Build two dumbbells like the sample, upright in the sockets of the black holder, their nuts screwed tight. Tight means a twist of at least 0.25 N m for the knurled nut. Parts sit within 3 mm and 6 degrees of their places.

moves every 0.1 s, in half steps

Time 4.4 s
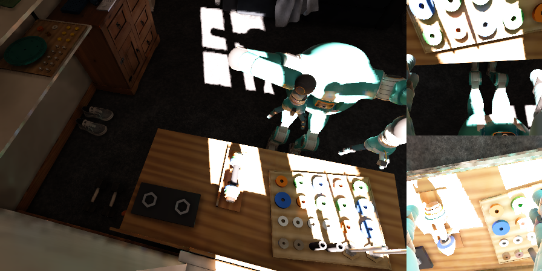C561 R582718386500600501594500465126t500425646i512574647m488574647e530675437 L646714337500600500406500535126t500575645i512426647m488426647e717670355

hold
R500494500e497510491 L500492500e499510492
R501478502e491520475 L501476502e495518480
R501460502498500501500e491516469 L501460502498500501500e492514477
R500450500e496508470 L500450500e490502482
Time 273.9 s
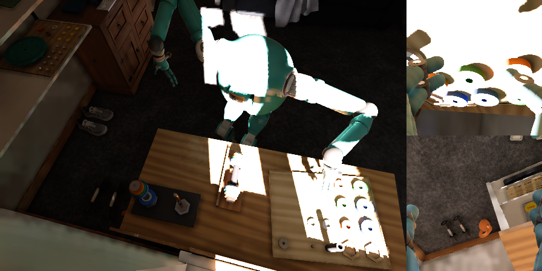C561 R435747480500600501582500442126t500425646i512574647m488574647e463662545 L638773325528590467556512582067t500543645i512458646m488458646e673723396

L596518538500502481500
L583516532500500489500
L564510524501500496500
L537506515
L515504505499500498500
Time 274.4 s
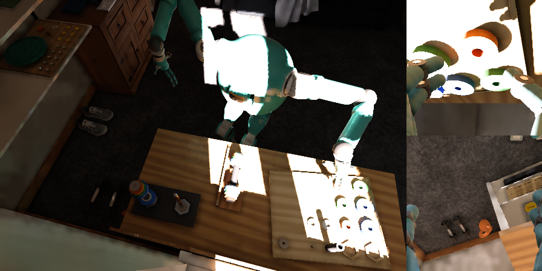C561 R435747480500600501582500442126t500425646i512574647m488574647e463662545 L655776332534588467558508581067t500543645i512458646m488458646e677721413

hold
hold
L498502501
L498512501
L500524500502500499500
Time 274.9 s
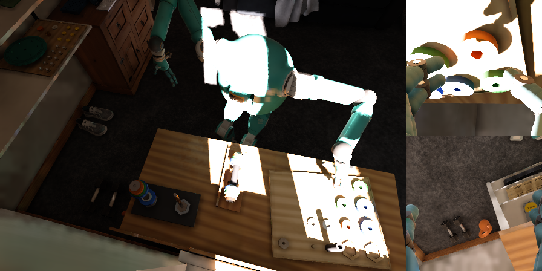C561 R435747480500600501582500442126t500425646i512574647m488574647e463662545 L655778332534588467558508581067t500543645i512458646m488458646e677722413

L503536497
L506542494
L507536495
L503524497
L501512497
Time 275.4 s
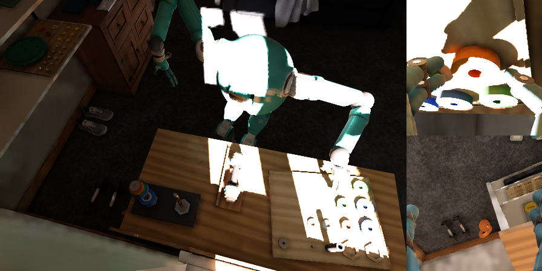C561 R435747480500600501582500443126t500425646i512574647m488574647e463662545 L656786330535588468558507581067t500543645i512458646m488458646e676725412

hold
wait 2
Lt500491500i500508500m500508500
Lt500488500i500512500m500512500
Lt500488500i500512500m500512500
Lt500499500i500501500m500501500
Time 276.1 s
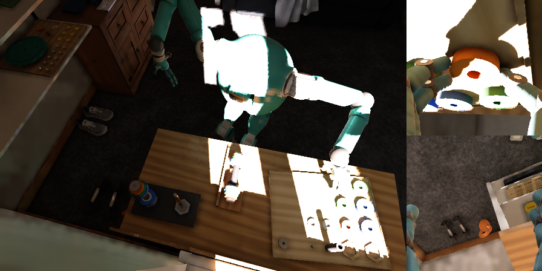C561 R435747480500600501582500443126t500425646i512574647m488574647e463662545 L657787330535588468558507581050t500534646i512466647m488468647e676725412

Lt500492498i500504499m500503499
Lt500483495i500512497m500509497
Lt500476493i500518496m500515496
Lt500479493i500519495
Lt500476492i500524494m500515497
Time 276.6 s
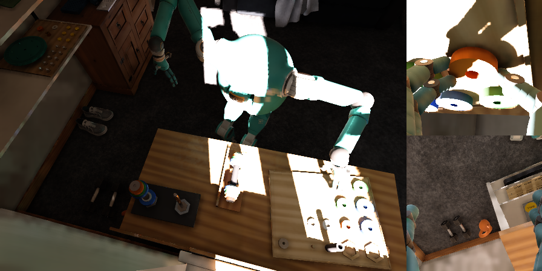C561 R435747480500600501582500443126t500425646i512574647m488574647e463662545 L656787330534588468558508581045t500531645i512466646m488472645e676725412

hold
Lt500476493
Lm500516496
hold
hold
L500490500
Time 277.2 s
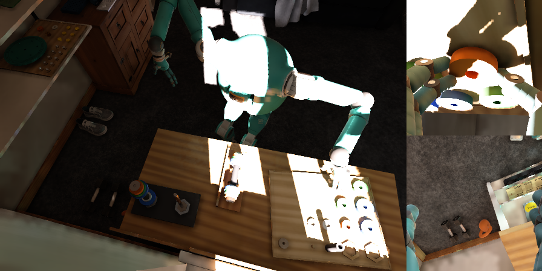C561 R435747480500600501582500443126t500425646i512574647m488574647e463662545 L656786330534588467558508581044t500531645i512466646m488472646e676725412

L497470499
L485452482
L465442461500502500500
L446442443500506500500
L436452431499510498500
